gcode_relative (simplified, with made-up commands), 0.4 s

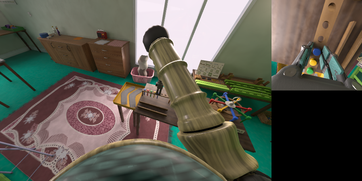R 784 -361 118, 0 0 -100, -88 47 0, 32. Base. Head -8 46. Camera 131 -12 871, 69 -10 -72, -14 -99 0

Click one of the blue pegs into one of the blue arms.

G91 G1 X-0.2 Y0.1 Z4.5 A0.0 B0.0 C0.0 S0.0
